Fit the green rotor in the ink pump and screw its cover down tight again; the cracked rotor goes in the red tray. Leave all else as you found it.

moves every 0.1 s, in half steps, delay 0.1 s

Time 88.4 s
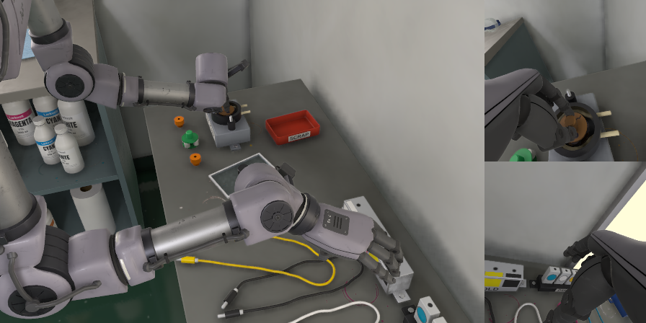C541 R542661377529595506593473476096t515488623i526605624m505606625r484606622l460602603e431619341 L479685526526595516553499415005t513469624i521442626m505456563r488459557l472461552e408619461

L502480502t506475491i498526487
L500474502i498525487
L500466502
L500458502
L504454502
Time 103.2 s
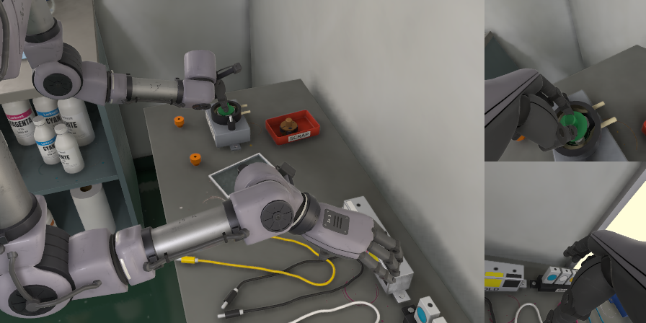C541 R542661377529595506593473476096t515488623i526605624m505606625r484606622l460602603e431619341 L479686526527596506527498404004t515468624i521442625m505455562r488457555l472460551e402619463

Lt502480493
L494518494
L496512496
L496508496
L498504498
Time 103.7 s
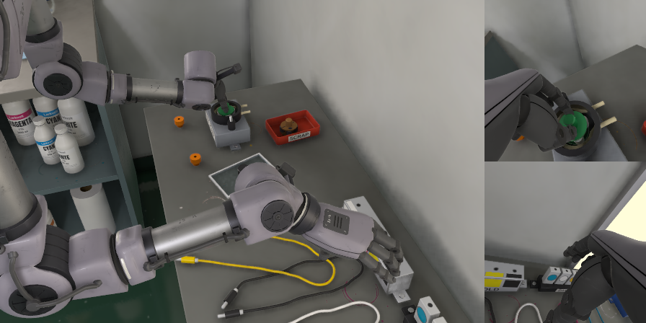C541 R542661377529595506593473476096t515488623i526605624m505606625r484606622l460602603e431619341 L479686526527596506527498404004t514468624i521442625m505455562r488457555l472460551e402619463

L500502500
L500502498500500502500
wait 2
Lt503482494i498518492
Lt501492498i499508497
Lt500501500i500499500
hold
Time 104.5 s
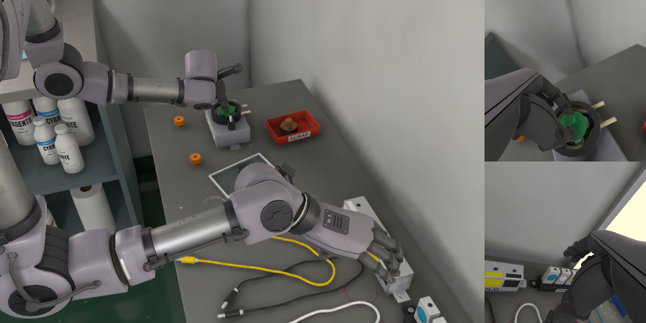C541 R542661377529595506593473476096t515488623i526605624m505606625r484606622l460602603e431619341 L479686526526596506527498404005t514468624i521441625m505455562r488457555l472460551e402619463

Lt500501500
L500502500t500501500i500500499
Lt500502500i500499500
Lt500506500i500494500m500500502r500501502l500501501
Lt501511500i501489500m500501506r500501505l500501504
Lt501515500i501488500m500502507r500501506l500501504
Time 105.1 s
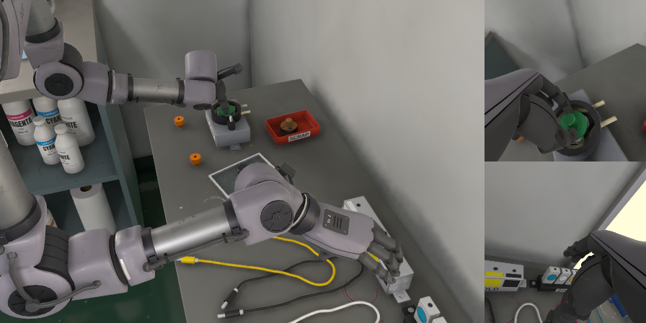C541 R542661377529595506593473476096t515488623i526605624m505606625r484606622l460602603e431619341 L479686526526597505527498404012t514473624i522436625m505455563r488457556l472461552e402619463

Lt501512500i501490500m500501507r500501505l500501505
Lt501504500m500500506r500501505l500501504
L500500500r500501504l500501504
Lr500501503
Lm500500501
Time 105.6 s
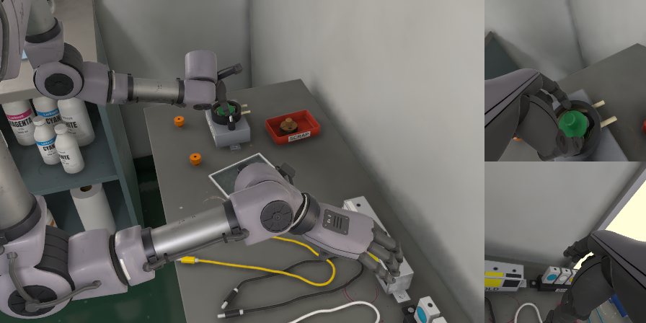C541 R542661377529595506593473476096t515488623i526605624m505606625r484606622l460602603e431619341 L479686526526596505527498404029t515484624i523424625m505457573r489459564l473462558e402619463

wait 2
L500484500
L500462498500502500500
L505454482500520500500
L509460460500544498500
L514478444500560498500
